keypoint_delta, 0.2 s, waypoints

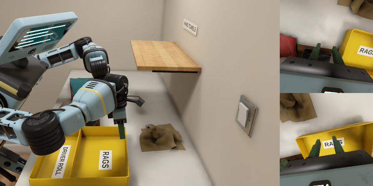R -40 544 853, 13 99 2, 11 1 -99, 39. L -124 557 1069, 18 98 3, 11 1 -99, 39. Base. Camera 661, 2 40 92, 100 -5 0

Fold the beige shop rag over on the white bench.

R524503516505500501505500501 L524507506516496501516497501 B500500500
